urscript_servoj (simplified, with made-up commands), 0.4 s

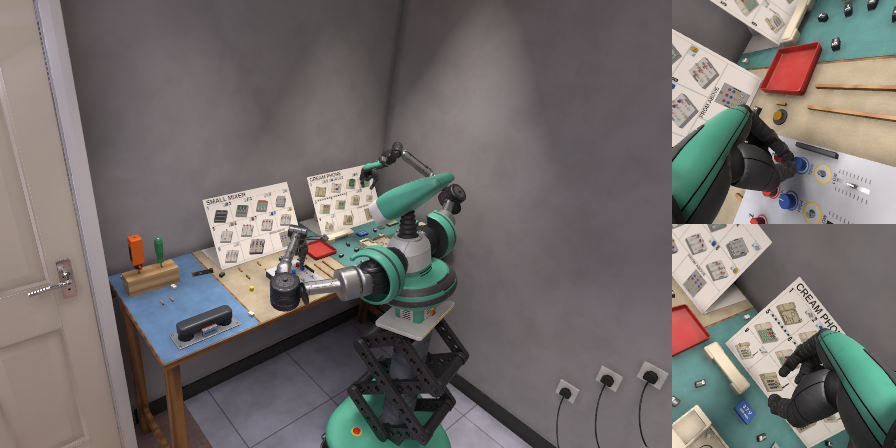R joints 146 78 -97 108 97 -86 21, 472 -331 291, 2 1 -100, 98 18 2, 13, tips 15 28 124, 15 67 126, 7 44 74, -10 40 66, -21 39 59. L joints 93 62 -78 122 86 -60 6, 467 108 69, 0 1 -100, -59 81 1, 0, tips 14 -39 125, 17 -53 126, 6 -44 69, -10 -41 61, -21 -40 56. Torso joints 191. Base. Camera -560 1319 1065, 52 -72 -45, -78 -62 8
right: servoj([2.5412, 1.3697, -1.6897, 1.8830, 1.6939, -1.5042, 0.3747])
right: rq_move(221)
right: set_thumb([0.015, 0.028, 0.124])
right: set_index([0.015, 0.067, 0.126])
right: set_middle([0.007, 0.044, 0.074])
right: set_ring([-0.010, 0.040, 0.066])
right: set_little([-0.021, 0.039, 0.059])
left: servoj([1.6311, 1.0816, -1.3577, 2.1248, 1.5007, -1.0517, 0.1126])
left: rq_move(255)
left: set_thumb([0.014, -0.039, 0.125])
left: set_index([0.017, -0.053, 0.126])
left: set_middle([0.006, -0.044, 0.069])
left: set_ring([-0.010, -0.041, 0.061])
left: set_little([-0.021, -0.040, 0.056])
set_torso([0.191])
set_base([0.000, 0.000, 0.0000])

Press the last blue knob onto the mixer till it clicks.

right: set_middle([0.006, 0.043, 0.074])
left: rq_move(219)
left: set_thumb([0.015, -0.027, 0.124])
left: set_index([0.015, -0.067, 0.126])
left: set_middle([0.006, -0.044, 0.074])
left: set_ring([-0.010, -0.042, 0.065])
left: set_little([-0.022, -0.039, 0.059])
set_base([0.000, 0.000, 0.0003])
